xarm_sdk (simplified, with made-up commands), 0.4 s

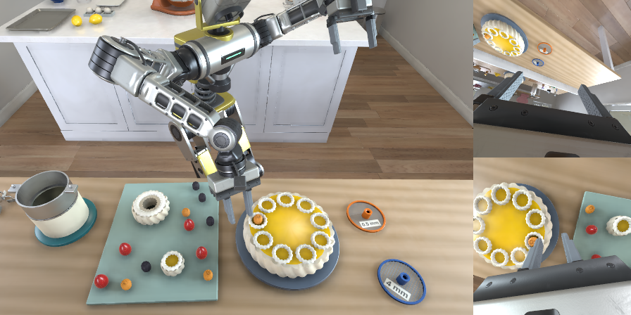R 514 -387 124, 35 -12 -93, -33 -94 0, 38. L 480 105 385, 56 -26 -79, 42 91 0, 110. Camera 768 -677 692, -49 52 -70, 72 69 1
right.set_servo_cartesian([514.1, -387.0, 124.1, 179.9, -21.9, -19.1])
right.set_gripper_position(292)
left.set_servo_cartesian([480.0, 105.1, 384.9, 179.9, 38.2, 155.1])
left.set_gripper_position(850)

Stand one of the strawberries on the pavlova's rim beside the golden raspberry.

right.set_servo_cartesian([486.5, -460.9, 97.6, 180.1, -21.8, -28.8])
left.set_servo_cartesian([480.2, 105.1, 384.8, 179.9, 38.2, 155.2])
